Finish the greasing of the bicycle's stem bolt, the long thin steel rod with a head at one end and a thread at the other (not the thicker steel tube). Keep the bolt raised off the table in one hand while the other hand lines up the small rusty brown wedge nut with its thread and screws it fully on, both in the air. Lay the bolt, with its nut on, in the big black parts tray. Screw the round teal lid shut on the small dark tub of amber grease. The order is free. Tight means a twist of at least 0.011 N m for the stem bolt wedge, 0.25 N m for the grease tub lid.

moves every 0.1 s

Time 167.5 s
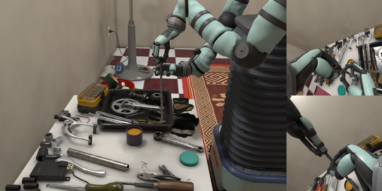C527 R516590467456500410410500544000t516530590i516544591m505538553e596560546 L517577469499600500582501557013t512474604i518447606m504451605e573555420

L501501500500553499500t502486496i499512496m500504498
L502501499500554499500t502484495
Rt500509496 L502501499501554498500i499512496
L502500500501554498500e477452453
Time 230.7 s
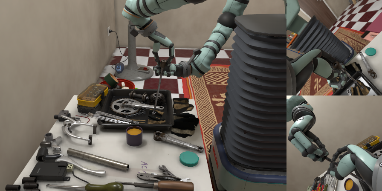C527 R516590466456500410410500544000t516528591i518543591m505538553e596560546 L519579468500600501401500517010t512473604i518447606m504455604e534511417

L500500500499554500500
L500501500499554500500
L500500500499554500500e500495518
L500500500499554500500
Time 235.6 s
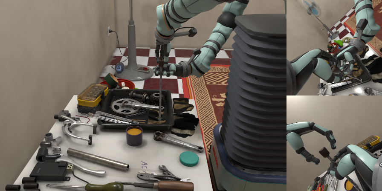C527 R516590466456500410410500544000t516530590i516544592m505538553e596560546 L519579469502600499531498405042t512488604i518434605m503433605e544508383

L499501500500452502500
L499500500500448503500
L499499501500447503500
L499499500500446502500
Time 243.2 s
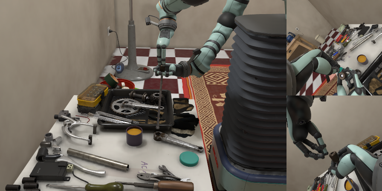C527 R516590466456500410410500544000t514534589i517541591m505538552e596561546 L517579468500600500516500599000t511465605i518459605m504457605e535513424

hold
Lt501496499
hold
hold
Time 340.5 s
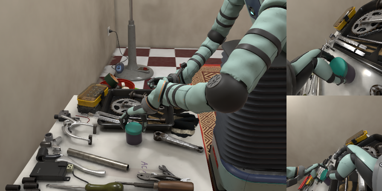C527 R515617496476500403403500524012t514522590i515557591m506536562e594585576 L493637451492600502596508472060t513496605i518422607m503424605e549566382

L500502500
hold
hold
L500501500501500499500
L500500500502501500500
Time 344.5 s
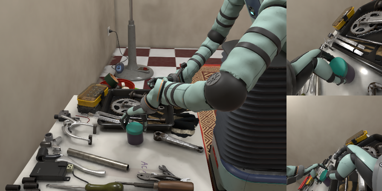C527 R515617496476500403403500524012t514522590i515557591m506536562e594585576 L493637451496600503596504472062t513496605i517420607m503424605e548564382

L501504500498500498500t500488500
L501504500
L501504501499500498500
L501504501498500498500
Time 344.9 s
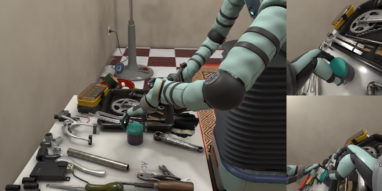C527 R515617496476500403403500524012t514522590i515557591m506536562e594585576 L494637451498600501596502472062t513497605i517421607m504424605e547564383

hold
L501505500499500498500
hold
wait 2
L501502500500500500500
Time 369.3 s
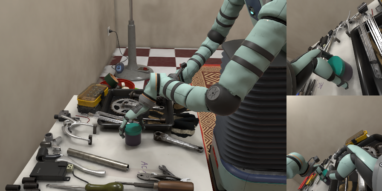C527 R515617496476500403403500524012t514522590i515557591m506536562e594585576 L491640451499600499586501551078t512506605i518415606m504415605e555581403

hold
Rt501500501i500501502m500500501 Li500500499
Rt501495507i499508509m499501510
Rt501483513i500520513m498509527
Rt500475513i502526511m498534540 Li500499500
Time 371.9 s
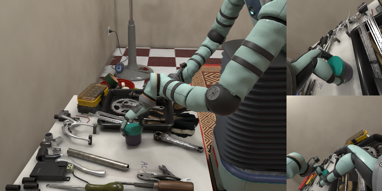C527 R515617496476500403403500524081t513489603i517587605m503590605e594585576 L491640451499600499586501551056t513495605i518427605m503427605e555581403

R499501495 L501497500e496498497
R497501488 L501493500e497497496
R495502479 L500488500
R494503471 L501482500500498500500
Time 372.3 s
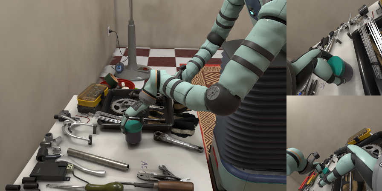C527 R513618489476500403403500524081t513489603i517587605m503590605e593587571 L492636450499600499586501552056t513495605i518427605m503427605e554580402

R493505466 L504478500500494500500
R491504465 L506475500500489500500
R492504468 L507474499500486500500
R493504471 L509474500500484500500e511511520
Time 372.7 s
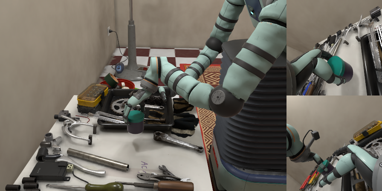C527 R510619474476499403403500524081t513489603i517587605m503590605e589591559 L494624450499600500576500565056t513495605i518427605m503427605e558583405

R495504475 L512477500500484500500
R495504479 L515481500500484500500
R496504483 L517484499499483500500t499479498
R496503485 L517487499499484500500
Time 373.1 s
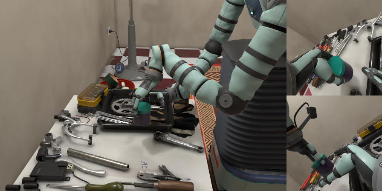C527 R508621465476499403403500524081t513489603i517587605m503590605e586592549 L500616450499600501557500582056t512496605i518427605m503427605e566589417

R497502489 L513491499499489500500
R499502493 L509495499499493500500
L505498500499496500500
R500500499 L502499501499498500500
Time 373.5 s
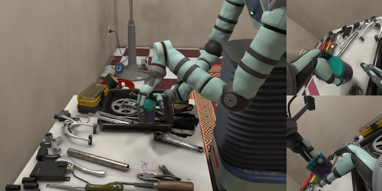C527 R507621463476500403403500524081t513489603i517587605m503590605e585592546 L504614450499600500549500587056t512496604i518427605m503427605e571591425

R500500499 Le502500506
L501500500
hold
Lt502478499
hold
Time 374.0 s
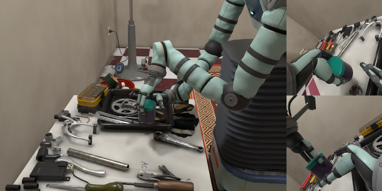C527 R507621462476500403403500524081t513489603i517587605m503590605e585592546 L504614450499600500549501587056t512496604i518427605m503427605e572591426

hold
R501501500
hold
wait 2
R500501497t500502501i500499501m500499500
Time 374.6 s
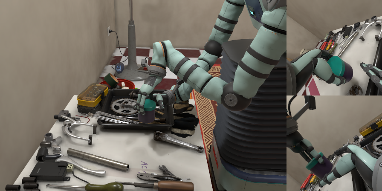C527 R507621462476500403403500524081t513489603i517587605m503590605e585592546 L504614450499600499549501587057t512496605i518427605m503427605e572591426

R499501493t500510503i500494502m500496501
R497501487t500503501i500498501m500499500
R495501482t500510502i500493501m500496500
R495501480t500497499i500503499m500499499
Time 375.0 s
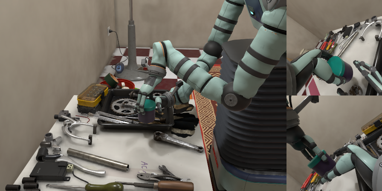C527 R506622457476499403403500524077t513496605i517583606m504587606e582592541 L504614450499600499549501587057t512496605i518427605m503427605e572591426

R495501479
R495501480
R495501481
R497501485
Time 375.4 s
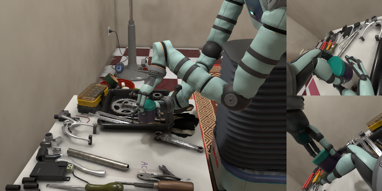C527 R503622448476499403403500524081t513492604i517585606m504586605e579590532 L504614450499600499549501587057t512496605i518427605m503427605e572591426

R498501491
R499501496
hold
hold
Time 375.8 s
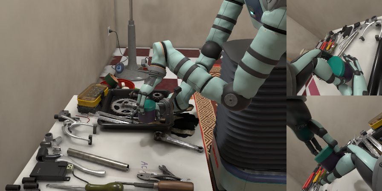C527 R503622445476500403403500524081t513492604i517586605m504586605e577589529 L504614450499600499549501587056t512496605i518427605m503427605e572591426

R501500500t500505500i501502499m500497500
Rt500507500m500494500
Ri500502499
Rt500506500m500495500
Rt500507500m500495500
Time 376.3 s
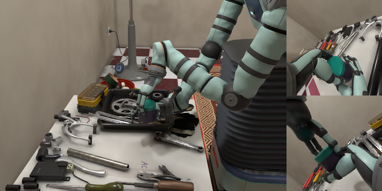C527 R503622445476500403403500524071t513500604i517585606m504580605e578589529 L504614450499600499549501587056t512496605i518427605m503427605e572591426

Rt500507500m500495500
Rt500506500m500495500
Rt500501500m500495500
Rm500495500
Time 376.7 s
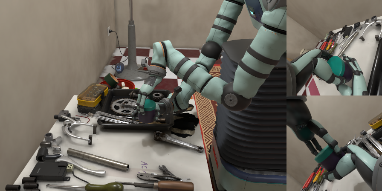C527 R503622445476500403403500524062t513505604i517585606m504574605e578589529 L504614450499600499549501587056t512496605i518427605m503427605e572591426

Rm500495500
Rm500495500
Rm500495500
Rm500495500
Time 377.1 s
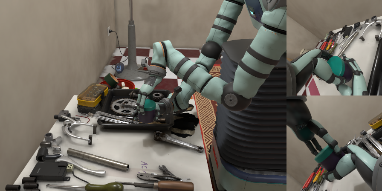C527 R503622445476500403403500524060t513504604i517585606m504568605e578589529 L504614450499600499549501587056t512496605i518427605m503427605e572591426

Rm500495500
Rm500495500
Rm500495500
Rt500502500i500502499m499500500
Rt500513500i500495501m500498499
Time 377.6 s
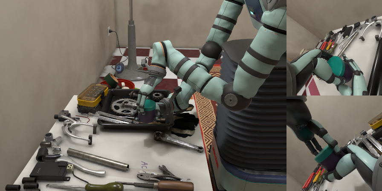C527 R503622445476500403403500524058t513504604i517585606m504563605e578589529 L504614450499600499549501587056t512496605i518427605m503427605e572591426

Rt501524498i500487503m500494498
Rt502531495i500483502m500490497
Rt502528495i500484502m500490497
hold
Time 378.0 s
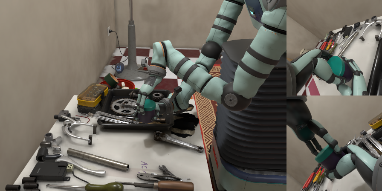C527 R503622445476500403403500524046t513512604i518576607m503563605e578589529 L504614450499600500549501587056t513496605i518427605m503427605e572591426

Rt502523496i500491501m501489496
Rt502523496
hold
Lt500483499i500511499m500507499
L501501500t500494500i500504500m500502500
Lt500501500i500499500m500499500
L501502500t500501500i500499500m500499500
Lt500502500i500498500m500498500
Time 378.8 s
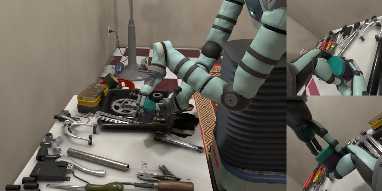C527 R503622445475500403403500525046t512512604i518577607m504564605e578589529 L504614450499600500549501587061t513498604i518425605m503425605e572591426

Lt500502500i500498500m500498500
L500500500t500506500i500494500m500493500
L500497499t500508500i500492500m500491500
L501494499t500506500i500493500
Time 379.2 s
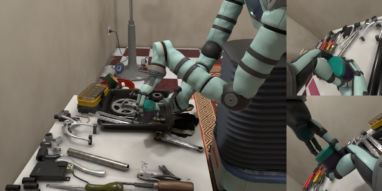C527 R503622445476500403403500524046t512512604i518577607m504564605e578589529 L504613450499600500549501587075t513505605i518418605m503418605e572591426

L502493500
L502493500
Rt504523496i498491501m500489497 L501495500
hold
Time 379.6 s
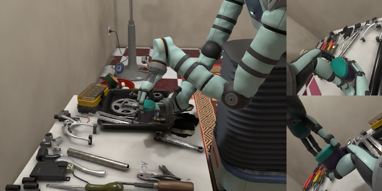C527 R503622445476500403403500524046t513512604i517577607m504564605e578589529 L504611450499600500549501587079t513506604i518415605m503416605e573591428

hold
hold
L500499500502500499500
L500498500503500499500
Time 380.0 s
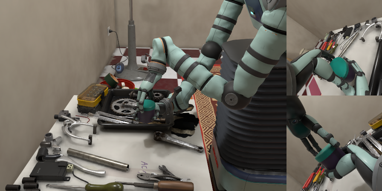C527 R503622445476500403403500524046t514512604i516577607m504563605e578589529 L504610450500600502549499587079t513506604i518415605m503416605e573591428

L500499500
hold
Rt501523496i500491501
hold
Lt500497500i500503500m500503500
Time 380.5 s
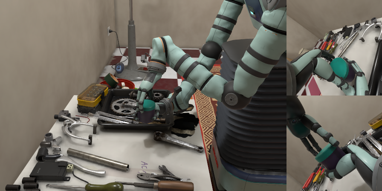C527 R503622445476500403403500524046t513512604i516577607m504563605e578589529 L504610450500600502549498587078t513506604i518415605m503416605e573591428

Lt500495500i500505500m500505500
Li500505500
Lt500496500i500505500m500505500
Lt500496500i500505500m500505500
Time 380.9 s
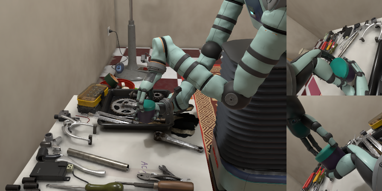C527 R503622445476500403403500524046t513512604i516577607m504563605e578589529 L504610450500600502549498587067t513501605i518422605m503421605e573591428

Lt500496500i500505500m500505500
Lt500498500i500501500m500505500
Lt500501500m500505500
Lt500495500i500503500m500501500
Lt500485500i499509500m500503499
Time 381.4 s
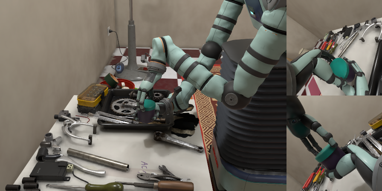C527 R503622445476500403403500524046t513512604i516577607m504563605e578589529 L504610450500600502549498587064t513501604i518424605m503426605e573591428

Lt501476499i499514500m500505499
Lt501476499i499515500m501507499
Lt501476498i500517499m501509499
hold
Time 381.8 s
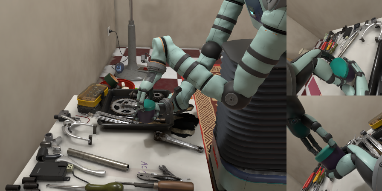C527 R503622445476500403403500524046t513512604i516577607m504563605e578589529 L504610450500600502549498587060t513498604i518425605m503425605e573591428

Rt501522497i501492502
hold
hold
L501501500501503500500
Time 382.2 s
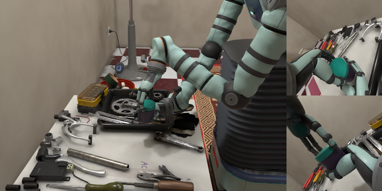C527 R503622445476500403403500524048t512511604i518581607m504563605e578589529 L504610450500600502549498587060t513498604i519425605m503425605e573591428

L501501500502507499500
L500501499502511499500
L500502500501514500500
L500502500500516500500
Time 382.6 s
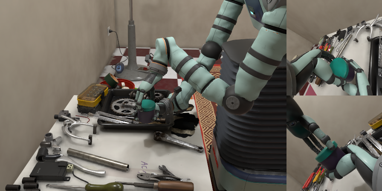C527 R503622445475500403403500525048t512511604i518581607m503563605e578589529 L504611450501600504564496577060t513498604i519426605m503426605e572591421

L501501500500518500500
L501501500501518500500
Rt504523496m500490497 L501502500501518500500
L500501500500518500500e487489469
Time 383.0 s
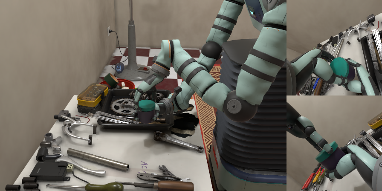C527 R503622446475500403403500525048t512512604i518581607m503563605e578589529 L504611450502600503582496557060t518498604i517425605m503427605e569589408

L501501501500519499500
Ri499489502 L501501501501518499500t492475498i500516499m501506500
L501501501501515500500
L501501501500509500500t486476498m502506500
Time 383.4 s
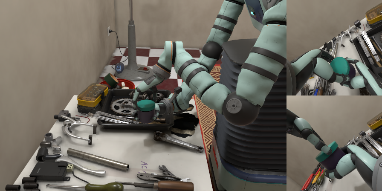C527 R503622446473499404404500527048t512512604i517583606m503562605e578589529 L504611450504600502592496538058t523497604i515425605m501427605e565584397

Lt483476498
Rt504522497i499488502m501492498 L501501501501503500500
Lt481476497i503517499m503507499
hold
